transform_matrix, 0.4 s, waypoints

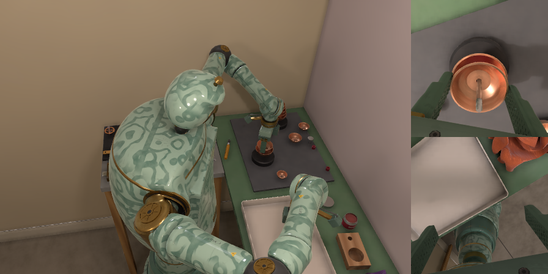R 395 -116 263, 0 0 -100, 0 -100 0, 110. L 295 409 98, 0 0 -100, 17 99 0, 67. Base. Camera 247 -686 1168, -14 71 -69, 98 19 0
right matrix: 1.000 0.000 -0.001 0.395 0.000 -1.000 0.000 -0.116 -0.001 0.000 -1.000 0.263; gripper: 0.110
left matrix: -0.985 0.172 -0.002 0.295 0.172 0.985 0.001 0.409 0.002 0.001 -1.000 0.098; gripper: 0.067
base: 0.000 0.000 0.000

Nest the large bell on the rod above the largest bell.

left matrix: -0.985 0.173 0.000 0.296 0.173 0.985 0.000 0.408 0.000 0.000 -1.000 0.092; gripper: 0.078
